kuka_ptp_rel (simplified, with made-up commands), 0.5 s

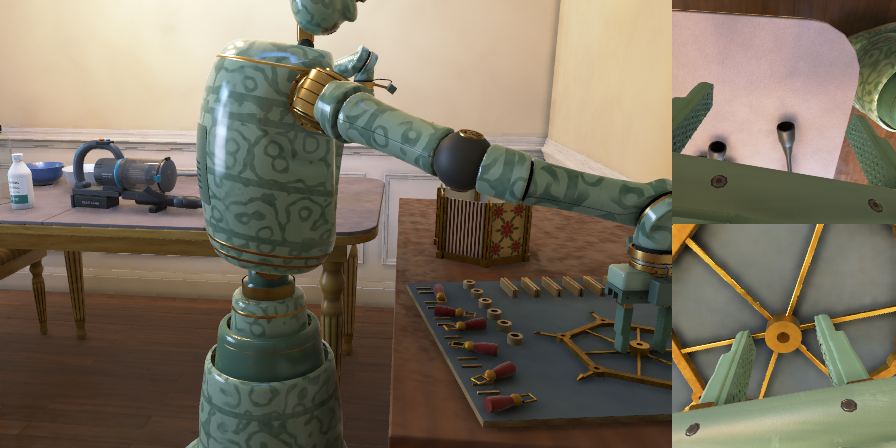R joints 70 61 -63 40 110 -96 -76, 486 -641 30, -1 0 -100, 99 -16 -1, 50. L joints 21 86 8 130 150 -136 63, 341 392 241, 1 0 -100, -50 -87 0, 110. Torso joints 274. Base. Camera -174 -1359 435, 23 94 -25, 97 -24 1

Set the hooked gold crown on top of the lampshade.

R: PTP_REL {A1 -0.07, A2 0.06, A3 -0.03, A4 0.18, A5 0.03, A6 0.00, A7 0.13}
R: GRIP(10.4)
